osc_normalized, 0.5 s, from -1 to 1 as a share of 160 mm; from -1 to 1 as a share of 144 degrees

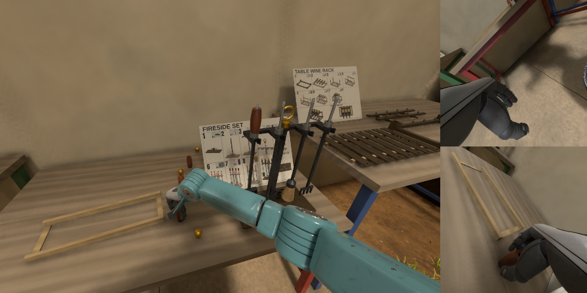R 700 6 663, 0 0 -100, 88 48 0, 35, tips 15 22 124, 21 71 125, 4 72 125. L 95 420 483, 0 0 -100, -100 0 0, 49, tips 15 -15 124, 21 -79 126, 4 -79 125. Base. Head -15 31. Camera 242 -24 1199, 83 -23 -51, -26 -96 0

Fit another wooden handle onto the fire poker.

[0.000, 0.000, 0.000, 0.000, 0.000, 0.000, 0.62, 0.002, 0.041, 0.001, 0.000, -0.054, 0.000, 0.000, -0.050, 0.000, 0.000, 0.000, 0.000, 0.000, 0.000, 0.000, -0.03, 0.000, 0.000, 0.000, 0.000, 0.000, 0.000, 0.000, 0.000, 0.000, 0.000, 0.000, 0.000, 0.000, 0.000]
